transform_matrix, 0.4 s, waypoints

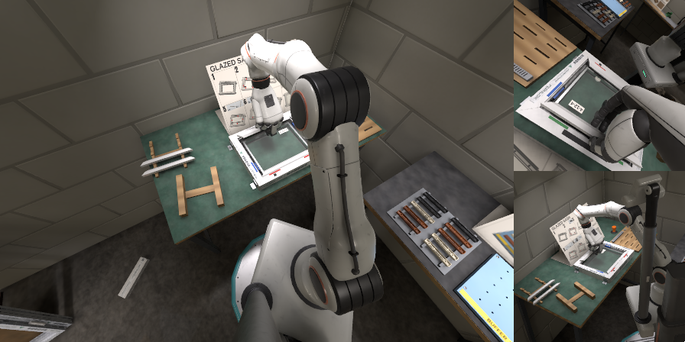R 567 321 76, 19 21 -96, -65 -71 -28, 17, tips 21 47 176, 34 86 178, 9 86 177, -14 61 79, -31 59 72. Base. Camera 4 179 698, 46 15 -87, 32 -95 0
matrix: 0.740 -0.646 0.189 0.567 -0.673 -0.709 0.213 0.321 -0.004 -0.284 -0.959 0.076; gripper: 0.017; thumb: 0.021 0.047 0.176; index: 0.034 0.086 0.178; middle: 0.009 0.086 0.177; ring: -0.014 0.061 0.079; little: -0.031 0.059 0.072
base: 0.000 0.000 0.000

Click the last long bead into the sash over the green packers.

matrix: 0.734 -0.643 0.219 0.571 -0.678 -0.712 0.183 0.321 0.038 -0.283 -0.958 0.064; gripper: 0.003; thumb: 0.023 0.060 0.172; index: 0.033 0.078 0.175; middle: 0.009 0.079 0.175; ring: -0.014 0.062 0.079
